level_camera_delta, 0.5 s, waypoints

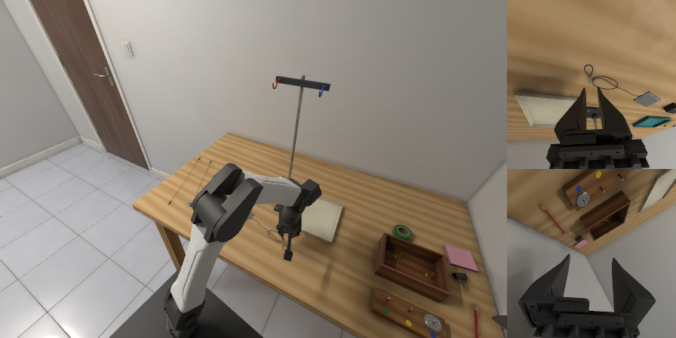R 509 519 120, 24 63 74, -57 -53 63, 75. L 116 664 444, -1 95 32, -99 -5 11, 21. Camera 1518, 0 62 78, 100 0 0

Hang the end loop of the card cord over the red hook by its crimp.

L507527508501499500500
